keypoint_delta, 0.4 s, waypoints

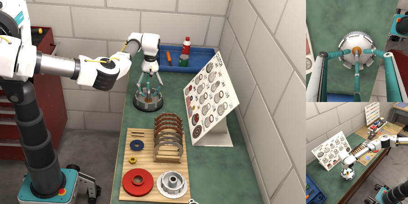R 37 910 1161, 1 100 -1, -91 1 42, 49, tips 0 -31 200, 26 15 200, -27 16 200. Base. Camera 977, 4 64 77, 100 -7 0

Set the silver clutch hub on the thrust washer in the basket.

R497432453504500497496500501t500500499i500500500m500500500 B500500500
